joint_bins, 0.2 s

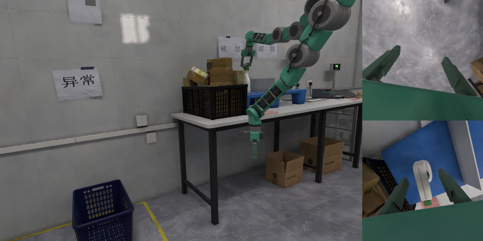R joints 56 53 27 24 32 -102 32, 423 -857 1147, 19 -28 -94, -83 -56 0, 73. L joints -42 29 -7 26 15 -57 57, 325 -54 607, 0 0 -100, 0 -100 0, 104. Torso joints 418. Base. Camera 300 1192 1047, 35 -92 -18, -94 -34 -5

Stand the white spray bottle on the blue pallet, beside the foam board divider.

128 107 154 139 137 107 138 255 128 126 129 130 128 127 128 255 128 128 128 128
